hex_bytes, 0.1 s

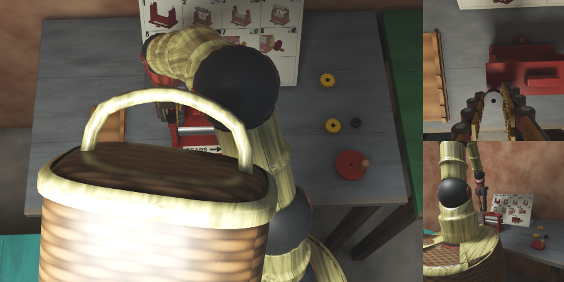R -95 1227 580, 0 100 0, 100 0 4, 25. Base. Camera 1414, 0 92 39, 100 0 0

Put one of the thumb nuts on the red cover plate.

7FC80084D800800800E0B800800800
